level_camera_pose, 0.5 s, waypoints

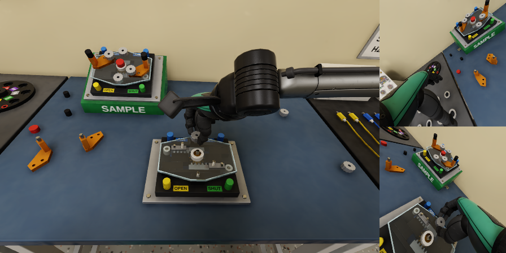R 34 306 297, -2 100 2, -33 -3 94, 19, tips 14 30 124, 24 64 125, 6 64 125, -9 41 57, -22 41 52. L -441 223 211, 0 100 0, 10 0 -100, 96, tips 15 12 123, 21 -106 124, 4 -106 125, -13 -107 122, -28 -104 102. Base. Head -16 32. Camera 377, 4 69 73, 100 -6 0
R509576324498600502467497594019t500500500i500500500m500500500r500500500l500500500 L390556303500600500510500400096t500500500i500500500m500500500r500500500l500500500 B500500500 E500500

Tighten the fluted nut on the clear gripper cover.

R508576324502600501576497565005t503506499i499496499m500495498r499502498 E499500
